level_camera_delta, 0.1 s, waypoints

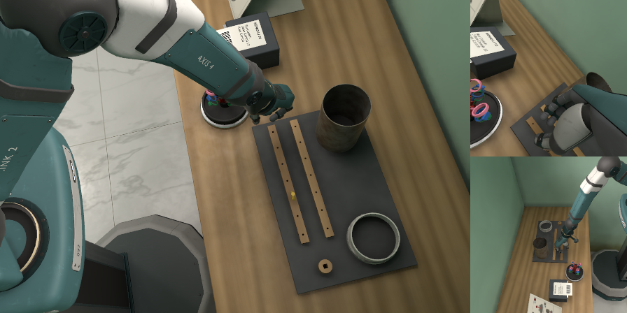R -3 821 405, -27 96 -6, 86 27 43, 22, tips 15 28 124, 24 65 125, 6 65 125. Base. Camera 945, -8 93 36, 100 8 0

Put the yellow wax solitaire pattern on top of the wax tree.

R517514450507511488499t500500500i500500500 B500500500
